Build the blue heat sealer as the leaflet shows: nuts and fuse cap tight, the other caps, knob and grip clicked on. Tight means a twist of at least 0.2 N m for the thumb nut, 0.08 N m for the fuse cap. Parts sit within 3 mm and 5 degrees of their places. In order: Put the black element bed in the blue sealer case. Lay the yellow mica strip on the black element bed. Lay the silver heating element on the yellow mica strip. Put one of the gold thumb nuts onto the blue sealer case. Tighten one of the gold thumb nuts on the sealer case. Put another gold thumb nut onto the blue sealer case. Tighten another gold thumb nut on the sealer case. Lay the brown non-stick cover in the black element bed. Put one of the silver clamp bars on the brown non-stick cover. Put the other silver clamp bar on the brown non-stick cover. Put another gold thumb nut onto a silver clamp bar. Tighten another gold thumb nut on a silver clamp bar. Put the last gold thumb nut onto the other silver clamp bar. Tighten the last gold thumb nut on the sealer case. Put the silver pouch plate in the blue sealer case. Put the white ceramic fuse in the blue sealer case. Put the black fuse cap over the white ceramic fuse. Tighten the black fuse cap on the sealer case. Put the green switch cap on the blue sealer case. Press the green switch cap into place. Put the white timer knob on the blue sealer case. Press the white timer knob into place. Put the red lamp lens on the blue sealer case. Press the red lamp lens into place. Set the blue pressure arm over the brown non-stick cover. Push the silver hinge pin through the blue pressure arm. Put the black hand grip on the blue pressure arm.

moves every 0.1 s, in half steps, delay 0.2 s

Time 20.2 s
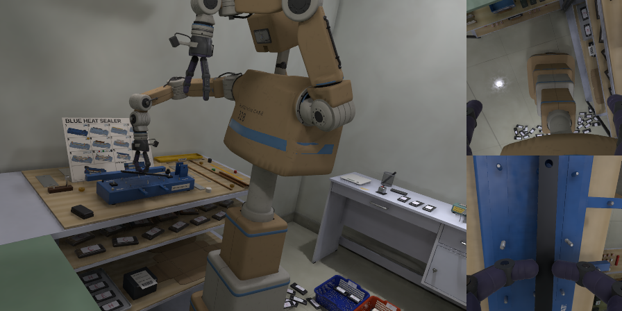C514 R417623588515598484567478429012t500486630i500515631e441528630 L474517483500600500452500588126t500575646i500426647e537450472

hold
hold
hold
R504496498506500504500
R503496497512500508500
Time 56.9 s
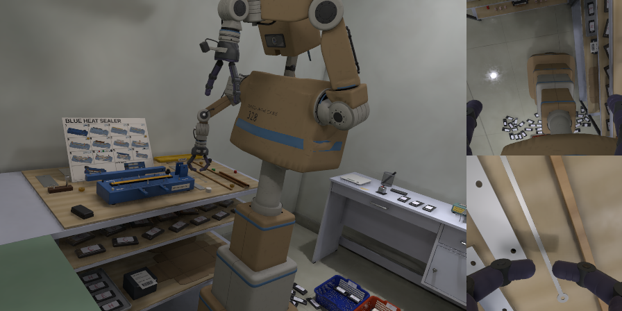C514 R473637668501600501588498548015t500484630i500515631e509527679 L493517491500600500441500581126t500575646i500426647e556451488

R509492490498470501500
hold
hold
hold
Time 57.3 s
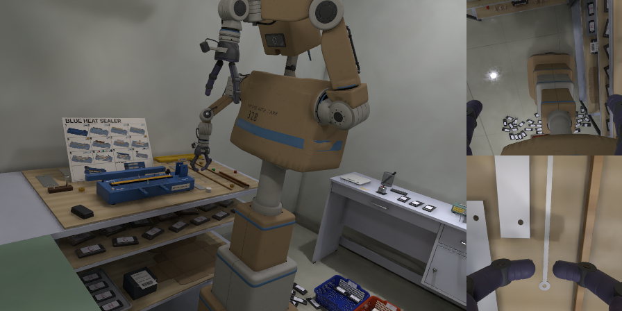C514 R475635666500600500573500568016t500484630i500516631e509524679 L493517491500600500441500581126t500575646i500426647e556451488

R505520502
R506540504e499538494
R503544503e515554489
R504538500e530560484
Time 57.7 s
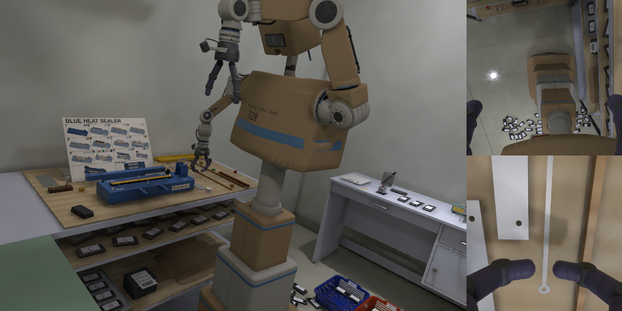C514 R475640666500600500574500568016t500484630i500516631e509528679 L493517491500600500441500581126t500575646i500426647e556451488

R505524498e524548485
R504512498e511528491
R502504499e505512496
hold
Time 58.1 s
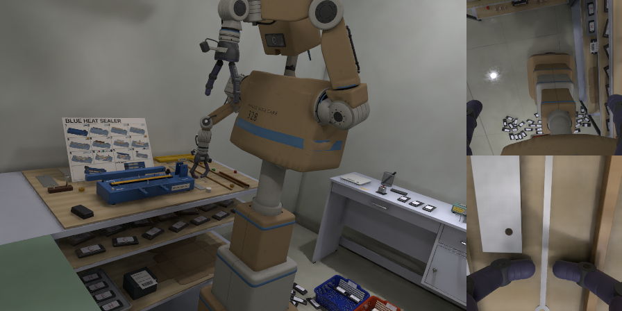C514 R475646666500600500574500568015t500484629i500515630e513538676 L493517491500600500441500581126t500575646i500426647e556450488

Ri500501501
hold
Rt500505501i500496501
hold
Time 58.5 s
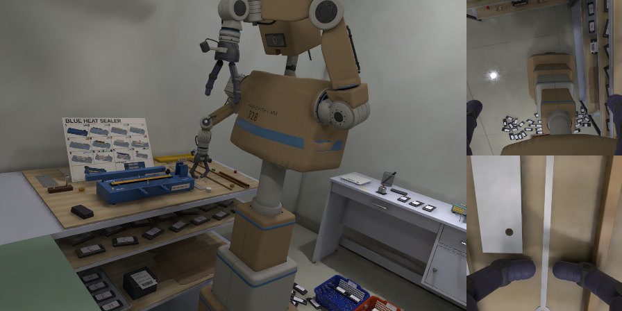C514 R475646666500600500574500568015t500484629i500515630e514538676 L493517491500600500441500581126t500575646i500426647e556450488

hold
Rt500503501i500496501
Ri500496501
R504502500t500502501i500496501
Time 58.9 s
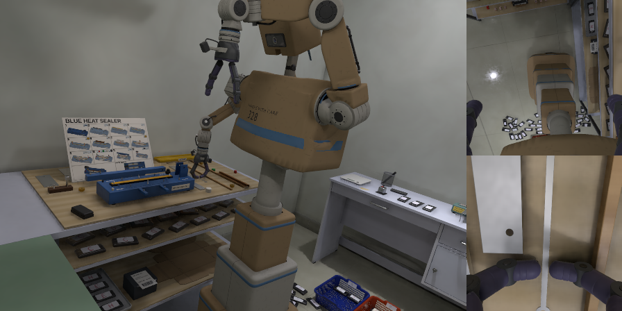C514 R475646666500600500574500568006t500489629i500511630e514538676 L493517491500600500441500581126t500575646i500426647e556451488

Rt500503501i500496501
Rt500503501i500496501
Rt500499500i500499500
Rt500502498i500494497
Rt500505496i500490494
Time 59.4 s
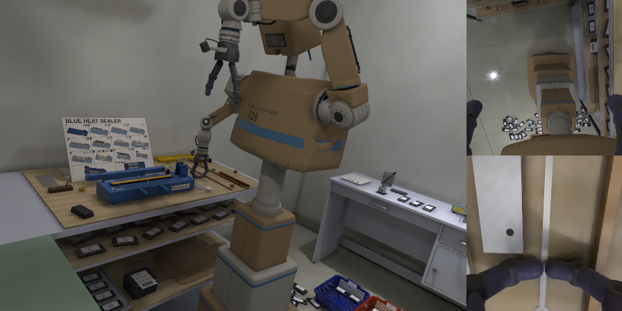C514 R475646666500600500574500568001t500491630i500508630e514538676 L493517491500600500441500581126t500575646i500426647e556450488

Rt500506496i500490494
Rt500507496
hold
Rt500507497
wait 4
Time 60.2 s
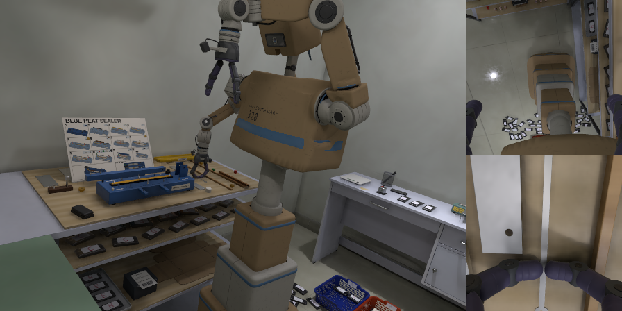C514 R475646666500600500574500568001t500491629i500508629e514538676 L493517491500600500441500581126t500575646i500426647e556450488

hold
R504500500
R504494500
R504482500
R503462501t500507496i500488494
R502444499
R504436498
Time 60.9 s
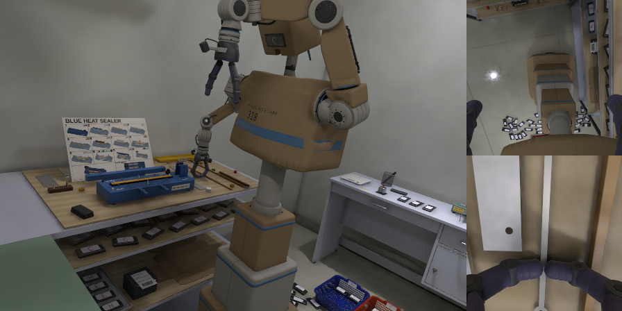C514 R475643667500600500574500567000t500490630i500507629e514535677 L493517491500600500441500581126t500575646i500426647e556450488

R502440499t500509493i500492496e510466507
R502462499t500508495i500492496e508482503
Re501494502
hold
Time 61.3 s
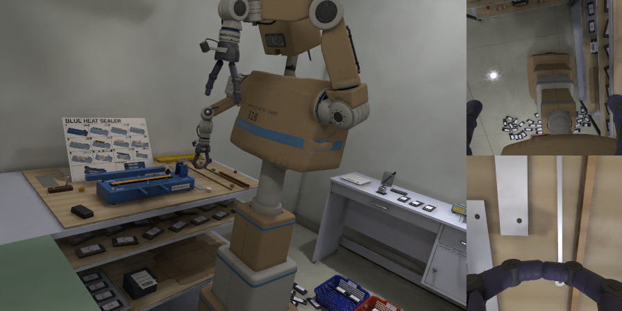C514 R475632666500600500574500567000t500493629i500504628e516528678 L493517491500600500441500581126t500575646i500426647e556451488

Rt500507496i500491495
R501498502500504500500
R490502511500528500500t500502498i500498498
R476510524500556500500t500492501i500510501
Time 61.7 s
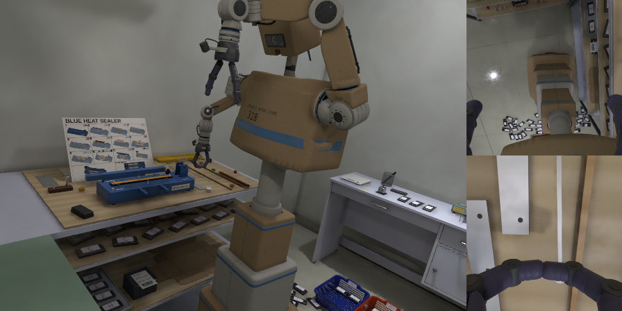C514 R475632667500600500575500567000t500493629i500504628e516528678 L493517491500600500441500581126t500575646i500426647e556451488

R463516534500578500500t500484501i500519502e478534495
R455520542501594502500t500484502e472546491
R453520543501598502500t500490501e465544489
R454520544500598500500t500497500e460538489
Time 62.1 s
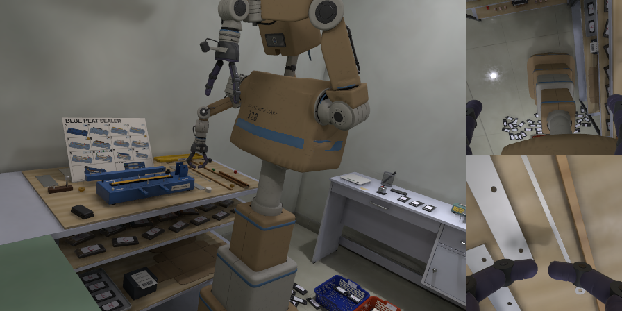C514 R467636674500600500598500519022t500479631i500518630e511534677 L493517491500600500441500581126t500575646i500426647e556450488

R456518544502596499500e455536487
R459518540502592499500t500501499e451538484
R467522530503570501500
R481524517501544502500
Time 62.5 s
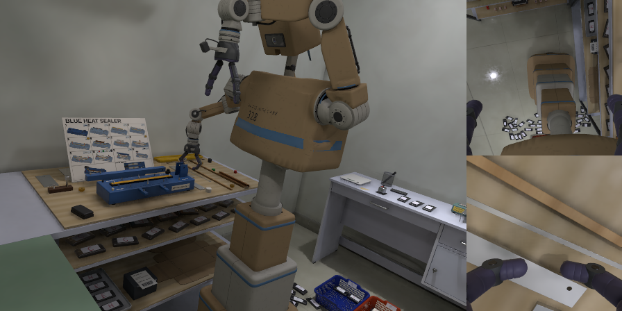C514 R457640683500600499587499450030t500476631i500523631e502542675 L493517491500600500441500581126t500575646i500426647e556451488

R488520503501520502500
R490512491
R487504486
R488498483e488512492
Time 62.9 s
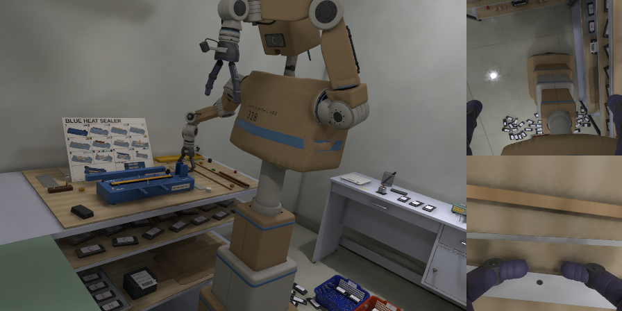C514 R453645684500600499575500433030t500477630i500523631e497547672 L493517491500600500441500581126t500575646i500426647e557451488

R495490489502500499500e496508495
R510484498t500499500
R537486505505504496500
R561490508508508492500
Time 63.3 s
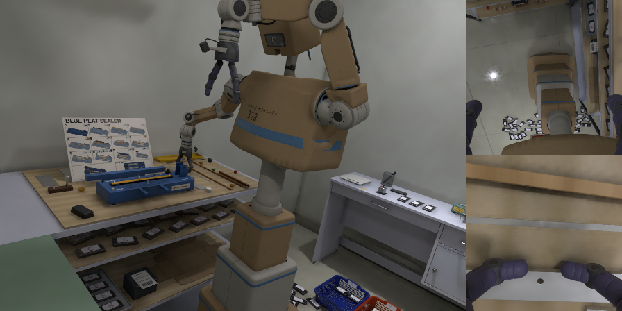C514 R452644683500600500575500434030t500477630i500523631e498547672 L493517491500600500441500581126t500575646i500426647e556451488

R569494508509510491500
R569498507508510492500
R548506505504506494500
R526512504503502497500
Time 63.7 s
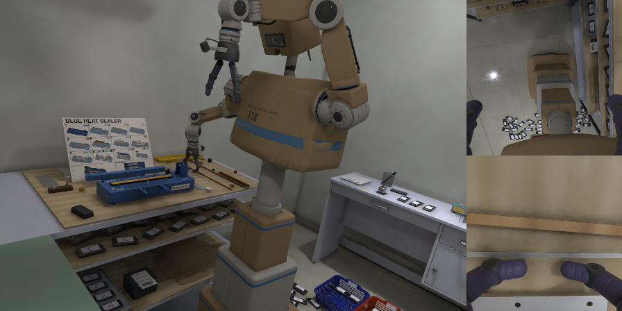C514 R465643684506600506570500429030t500476630i500523631e506546673 L493517491500600500441500580126t500575646i500426647e557450488

R506510499
R497506493
R490500487
R483500481t500500501e486514493
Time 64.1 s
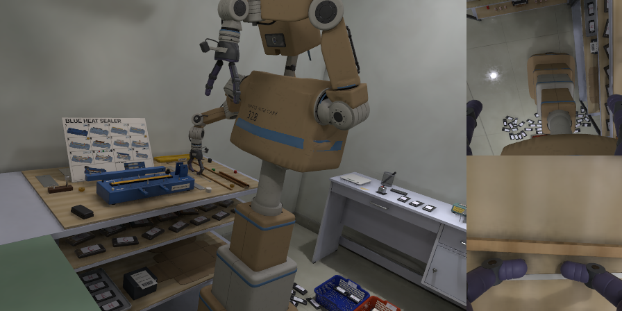C514 R468646685508599507570500428030t500476630i500522630e507547673 L493517491500600500441500581126t500575646i500426647e556451488

R480500480i500501501
R483498481
R491498491
R504500500i500501502
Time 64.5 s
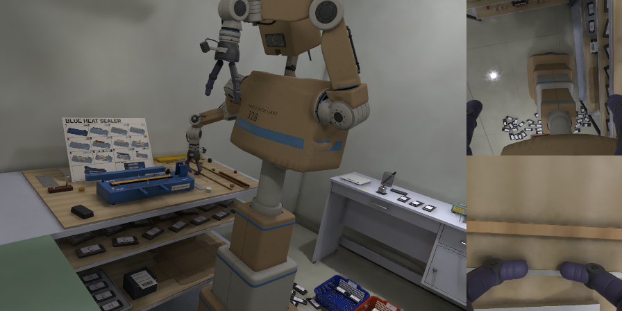C514 R464646681507599507570500428029t500477630i500522630e505549672 L493517491500600500441500581126t500575646i500426647e556451488

R508500503
hold
R505500502i500502502
Rt500499501
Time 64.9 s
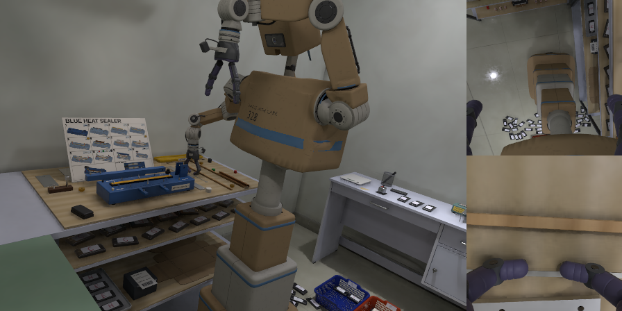C514 R464646681507599507570500428028t500477630i500522630e505549672 L493517491500600500441500580126t500575646i500426647e556451488

R505498502500502500500t500504501i500496501
R503486501500510500500
R501476502501522502500t500505500i500495500
R495474502502548505500t500504499i500496499e501486506
R493478503501570508500t500501498i500496498e495482509
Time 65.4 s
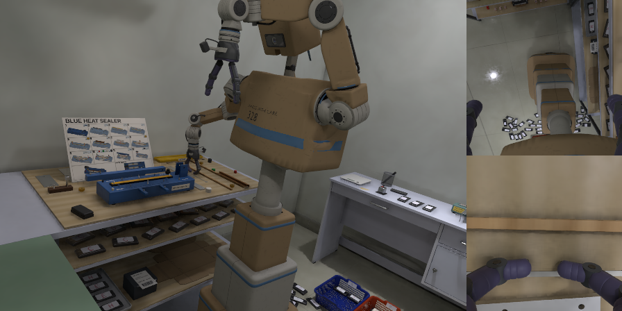C514 R464644682507600507563500423021t500481631i500519631e505548672 L493517491500600500441500581126t500575646i500426647e556451488

R489480505500584509500t500501500i500498500e494484507
R489482505500588509500t500500499i500496498e495490504
R489482505500588509500t500501501i500500501e495490504
R491482504499588507500e494486505
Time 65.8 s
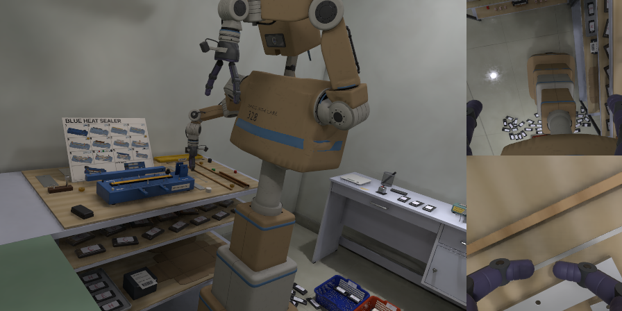C514 R461640683504600504511503401016t500483630i500515630e505545674 L493517491500600500441500581126t500575646i500426647e556451488

R489482505498588505500e493490503
R489482505498584505500e494486505
R493484503498572505500
R495486502497554503500e496494502
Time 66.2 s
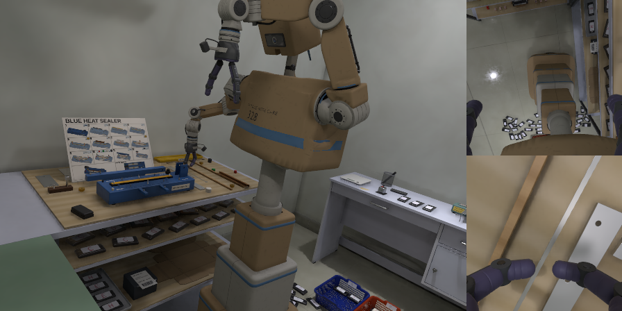C514 R458637684501600501449502414015t500484630i500515631e504542675 L493517491500600500441500581126t500575646i500426647e556450488

R498492501499530503500e495496502
R502496499500510500500
hold
hold
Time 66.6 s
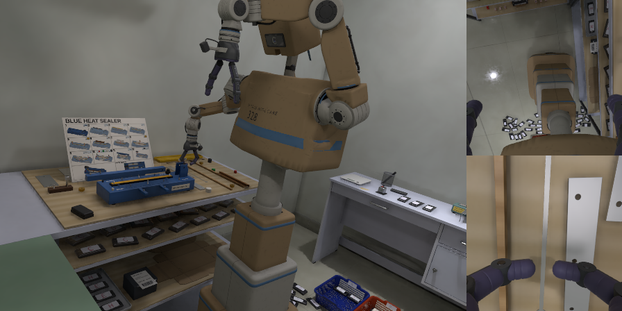C514 R457636684500600500429500429015t500484630i500515631e504541675 L493517491500600500441500581126t500575646i500426647e556451488

R502518504500498500500
R501540506
R500544504
R503536501501498502500
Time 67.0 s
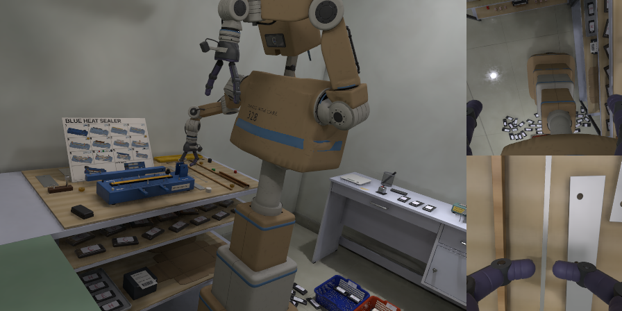C514 R457640685500600500430500429015t500484630i500515631e502543674 L493517491500600500441500581126t500575646i500426647e556451488

R504522500
R504512500
hold
Ri500502502
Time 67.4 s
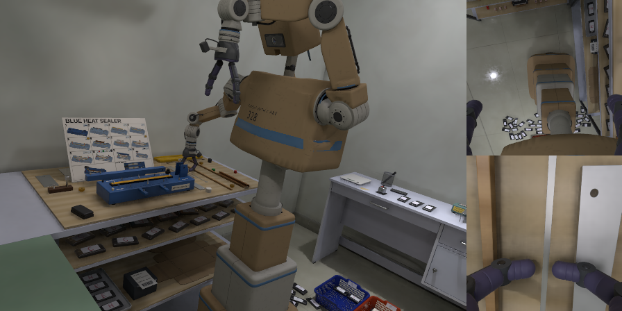C514 R457646685499600500430500428014t500484630i500514629e501546673 L493517491500600500441500581126t500575646i500426647e557451488

hold
R504504500
R504502500i500503503
R504490498501496497500
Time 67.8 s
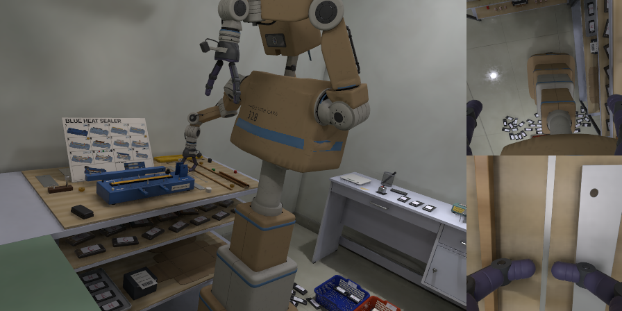C514 R457646685499600500430499428014t500484630i500514629e501546673 L493517491500600500441500581126t500575646i500426647e556451489

R502480499501484497500i500503503
R497480499502454499500
R495486498500424500500i500500499e486486504
R494490496500408500500i500499499e487496499
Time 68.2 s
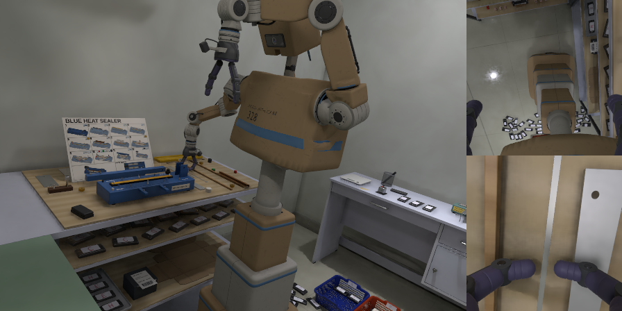C514 R456643685500600500443500418017t500484630i500517632e500543674 L493517491500600500441500581126t500575646i500426647e556451488

R492492497500402500500e488496499
R490494498500400500500e486500498
R490494498500400500500e489504496
R492492497501400502500e491500500
